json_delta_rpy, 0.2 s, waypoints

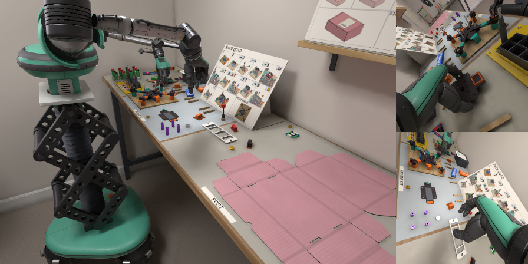R 387 -366 186, 1 0 -100, 65 76 1, 44, tips 15 17 124, 23 76 126, 6 76 125, -10 40 66, -21 39 60. L 506 267 26, 0 -2 -100, 10 100 -2, 71, tips 15 -4 124, 24 -90 125, 6 -90 125, -10 -41 57, -21 -41 52. Base. Camera -44 -1193 494, 42 78 -47, 88 -48 -1

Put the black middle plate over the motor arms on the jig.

{"right": {"position": {"x": -0.1, "y": -0.2, "z": 0.0}, "thumb": {"thumb_x": 0.1, "thumb_y": 0.1, "thumb_z": 0.0}, "ring": {"ring_x": -0.1, "ring_y": 0.4, "ring_z": -0.5}, "little": {"little_x": 0.3, "little_y": -0.1, "little_z": -0.1}}, "left": {"position": {"x": -0.7, "y": 0.2, "z": 4.8}, "rotation": {"roll": 0.0, "pitch": 0.1, "yaw": 0.1}, "grip": 0.58, "thumb": {"thumb_x": -0.1, "thumb_y": -12.9, "thumb_z": 0.0}, "index": {"index_x": -0.4, "index_y": 5.2, "index_z": 0.2}, "middle": {"middle_x": -0.1, "middle_y": 7.2, "middle_z": -0.8}, "ring": {"ring_x": -1.0, "ring_y": -0.8, "ring_z": -0.6}, "little": {"little_x": 0.0, "little_y": -0.9, "little_z": -1.7}}, "base": {"forward": 0.1, "left": 0.2, "turn_left": 0.0}}
